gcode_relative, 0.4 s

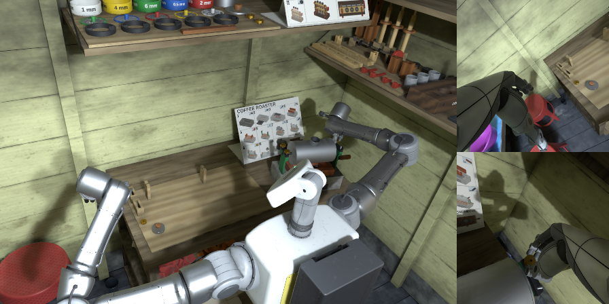R 581 -698 230, 1 0 -100, 37 -93 0, 19, tips 15 32 135, 26 68 135, 7 66 135, -11 47 60. L 483 469 321, 0 0 -100, -100 0 0, 104, tips 9 10 133, 25 -112 135, 7 -113 135, -11 -113 131. Base. Camera -462 582 1202, 69 -43 -58, -49 -87 7

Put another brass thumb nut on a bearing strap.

T1 G91 G1 X0.0 Y0.0 Z0.0 A0.0 B0.0 C0.0 S22.8
T1 M100 (thumb) -0.3 -4.7 0.5
T1 M100 (index) 0.2 3.7 0.5
T1 M100 (middle) 0.0 3.2 0.5
